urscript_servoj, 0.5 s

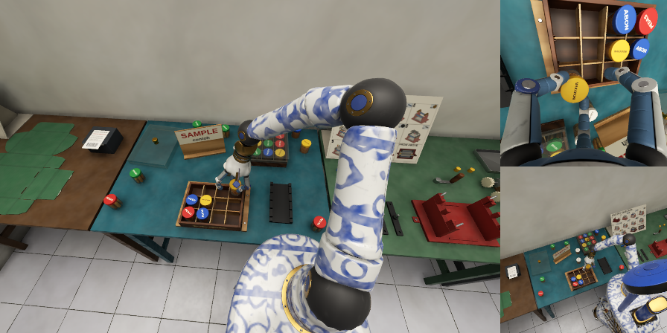R joints 12 44 49 112 -23 38 -13, 407 257 119, -15 27 -95, 51 84 16, 55, tips 0 -33 147, 38 22 147, -25 16 147. Torso joints 581. Base. Camera 13 157 795, 58 5 -81, 8 -100 0
servoj([0.2059, 0.7710, 0.8560, 1.9591, -0.4053, 0.6625, -0.2316])
rq_move(156)
set_thumb([0.000, -0.033, 0.147])
set_index([0.038, 0.022, 0.147])
set_middle([-0.025, 0.016, 0.147])
set_torso([0.581])
set_base([0.000, 0.000, 0.0000])

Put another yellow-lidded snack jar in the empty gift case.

servoj([0.1503, 0.8414, 0.7997, 1.9188, -0.4304, 0.6553, -0.2201])
rq_move(183)
set_thumb([0.000, -0.024, 0.144])
set_middle([-0.019, 0.006, 0.144])
set_base([0.000, 0.000, 0.0002])
